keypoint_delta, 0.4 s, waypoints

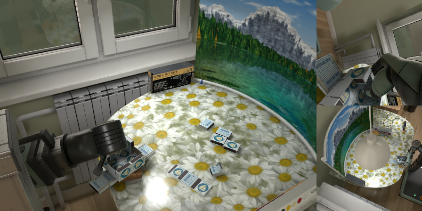R -145 649 648, 33 85 41, -79 0 62, 13, tips 15 30 125, 21 59 126, 4 57 126, -13 55 122. Camera 1492, -1 60 80, 100 1 0

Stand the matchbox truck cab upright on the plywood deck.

R500485501519500485482500513t500491500i500513500m500514500r500516499
